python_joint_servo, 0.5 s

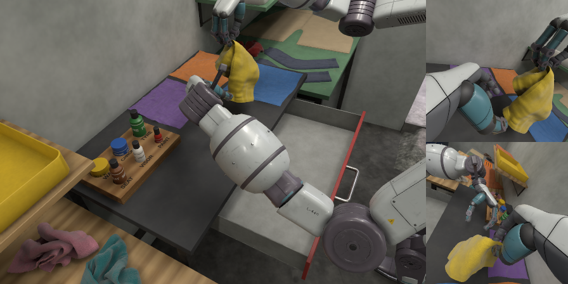R joints 86 15 -38 81 67 -90 -24, 815 28 1109, 0 0 -100, 34 94 0, 0, tips 22 52 151, 30 70 153, 6 68 152. L joints 55 32 -15 91 80 -67 23, 790 163 999, -15 -79 -60, -98 19 0, 60, tips 21 -18 153, 30 -98 154, 5 -99 154. Torso joints 484. Base. Camera 352 871 1560, 41 -61 -68, -86 -50 -7
right.servo_j([1.495, 0.262, -0.656, 1.409, 1.176, -1.577, -0.421])
right.gripper.move(0.000)
right.move_thumb(0.022, 0.052, 0.151)
right.move_index(0.030, 0.070, 0.153)
right.move_middle(0.006, 0.068, 0.152)
left.servo_j([0.952, 0.556, -0.264, 1.588, 1.390, -1.168, 0.401])
left.gripper.move(0.060)
left.move_thumb(0.021, -0.018, 0.153)
left.move_index(0.030, -0.098, 0.154)
left.move_middle(0.005, -0.099, 0.154)
torso.move(0.484)
base.move(0.000, 0.000, 0.000)

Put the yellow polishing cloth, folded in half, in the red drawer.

right.servo_j([1.547, 0.224, -0.656, 1.267, 1.316, -1.658, -0.718])
right.move_thumb(0.024, 0.066, 0.145)
right.move_index(0.029, 0.057, 0.148)
right.move_middle(0.006, 0.065, 0.151)
left.servo_j([0.956, 0.528, -0.255, 1.553, 1.457, -1.184, 0.357])
left.move_index(0.030, -0.097, 0.154)
